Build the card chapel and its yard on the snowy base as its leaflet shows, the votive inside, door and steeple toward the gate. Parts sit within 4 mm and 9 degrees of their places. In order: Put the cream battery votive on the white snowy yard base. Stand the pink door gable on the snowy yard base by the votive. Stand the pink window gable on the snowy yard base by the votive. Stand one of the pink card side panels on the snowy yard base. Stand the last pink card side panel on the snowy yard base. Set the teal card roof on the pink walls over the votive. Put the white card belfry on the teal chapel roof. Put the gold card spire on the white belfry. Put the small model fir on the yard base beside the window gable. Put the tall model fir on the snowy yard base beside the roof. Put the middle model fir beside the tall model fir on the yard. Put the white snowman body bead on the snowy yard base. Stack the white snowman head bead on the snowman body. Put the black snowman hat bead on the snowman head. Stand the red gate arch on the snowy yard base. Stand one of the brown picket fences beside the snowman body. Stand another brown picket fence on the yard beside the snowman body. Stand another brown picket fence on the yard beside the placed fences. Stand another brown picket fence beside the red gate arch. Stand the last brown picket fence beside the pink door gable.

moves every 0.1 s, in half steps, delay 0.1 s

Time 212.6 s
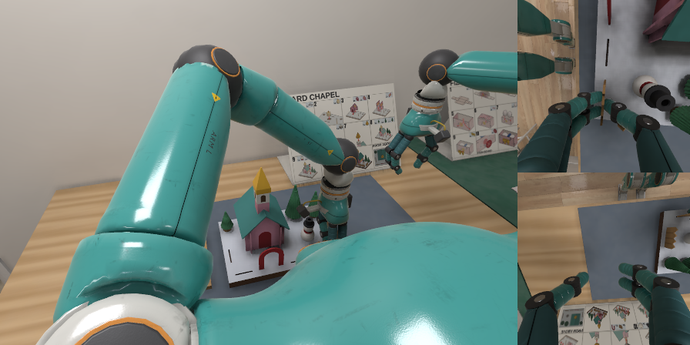C535 R589602400501600500402501479042t500470645i512529647m488529647e646540352 L536633367501600495474505597000t500507645i512492647m488492646e480530347

L500508500
L500516500
L500520500
L500512500
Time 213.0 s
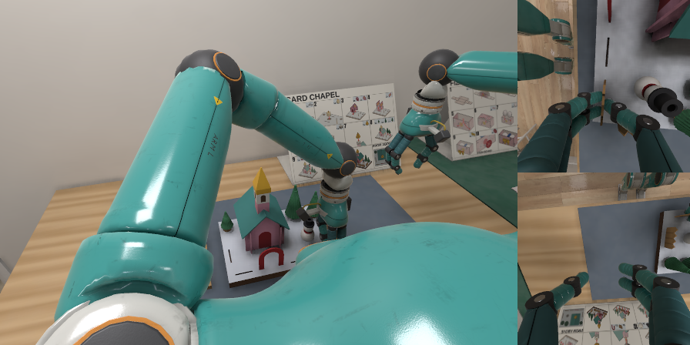C535 R589602400501600500402501479042t500470645i512529647m488529647e646540352 L536636367501600495474505597000t500507645i512492647m488492646e481531347

hold
L500500500
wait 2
Lt500493497i500506497m500505498
Lt500501500i500501500m500501500
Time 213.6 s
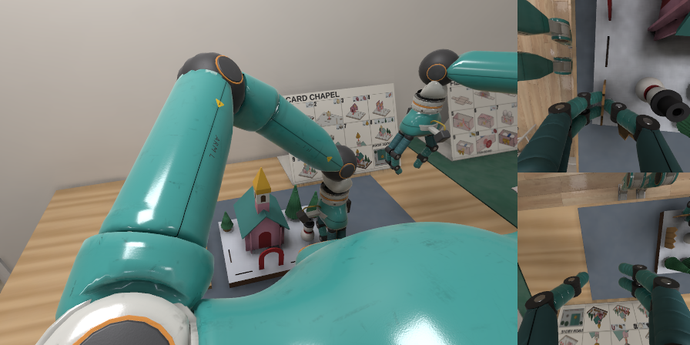C535 R589602400501600500402501479042t500470645i512529647m488529647e646540352 L536636367501600495474505597000t500507645i512492646m488492646e481532347

Lt500502500i500499500m500498500
Lt500503500i500497500m500497500
Lt500503500i500496500m500496500
Lt500508500i500493500m500493500
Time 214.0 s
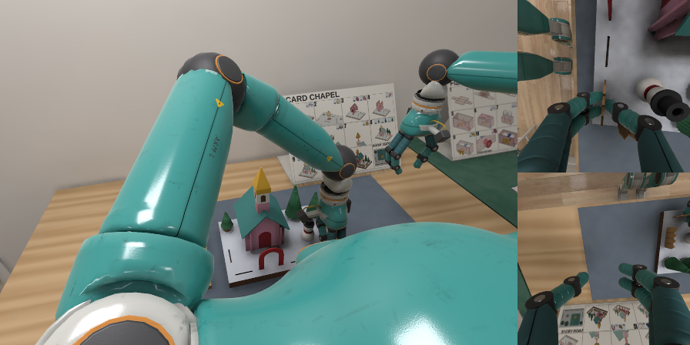C535 R589602400501600500402501479042t500470645i512529647m488529647e646540352 L536636367501600495474505597002t500509646i512491647m488490646e481532347

Lt500507500m500495500
Li500496500
hold
hold
